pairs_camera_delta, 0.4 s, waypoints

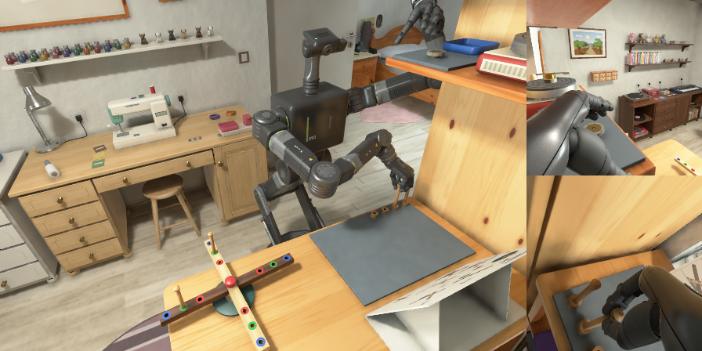R 538 47 1184, 7 83 55, 85 24 -46, 4, tips 15 35 124, 23 52 125, 7 56 125, -10 40 59, -21 40 53. L 430 -411 871, -54 84 -2, -21 -11 97, 96, tips 15 12 123, 21 -106 124, 4 -106 125, -13 -107 122, -28 -104 102. Base. Camera 848, -7 -83 -55

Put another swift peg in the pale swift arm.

R: position x=-19 y=-29 z=-31 grip=-4 thumb thumb_x=+1 thumb_y=+7 thumb_z=-2 index index_x=-1 index_y=-2 index_z=-1 middle middle_x=+0 middle_y=-4 middle_z=-2 ring ring_x=-1 ring_y=+1 ring_z=-2 little little_x=+0 little_y=+1 little_z=-1 | L: position x=+0 y=+0 z=+0 | base forward=+0 left=+0 turn_left=+0.0
